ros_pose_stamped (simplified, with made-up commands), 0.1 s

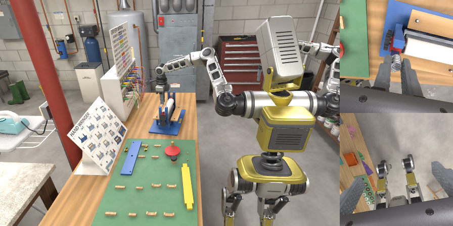R 395 -80 361, 0 0 -100, 0 -100 0, 110. L 356 558 229, -1 0 -100, 99 -14 -1, 16. Base. Camera -818 391 833, 86 9 -50, 8 -100 -4
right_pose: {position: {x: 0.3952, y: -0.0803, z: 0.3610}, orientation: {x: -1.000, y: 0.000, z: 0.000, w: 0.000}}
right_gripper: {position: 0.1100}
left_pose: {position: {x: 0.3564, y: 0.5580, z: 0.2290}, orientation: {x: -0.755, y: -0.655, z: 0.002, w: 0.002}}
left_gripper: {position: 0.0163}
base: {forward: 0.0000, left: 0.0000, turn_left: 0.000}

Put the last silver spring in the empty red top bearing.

right_pose: {position: {x: 0.3951, y: -0.0801, z: 0.3610}, orientation: {x: -1.000, y: 0.000, z: 0.000, w: 0.000}}
left_pose: {position: {x: 0.3563, y: 0.5580, z: 0.2121}, orientation: {x: -0.756, y: -0.655, z: -0.002, w: 0.002}}
left_gripper: {position: 0.0074}
base: {forward: 0.0003, left: 0.0000, turn_left: 0.000}
